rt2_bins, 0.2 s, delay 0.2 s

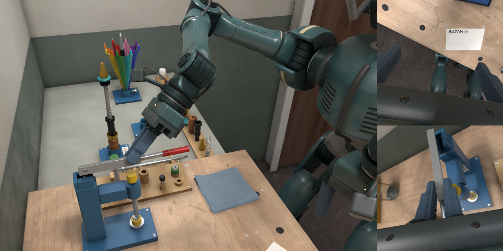R 634 -132 1019, 74 6 -67, -25 -90 -35, 12. L 443 224 1030, 0 0 -100, 0 -100 0, 110. Base. Camera 824 343 1440, -46 -68 -57, -83 55 1

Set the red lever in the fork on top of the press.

0 130 125 123 125 126 126 255 128 128 128 128 128 128 0 128 128 128
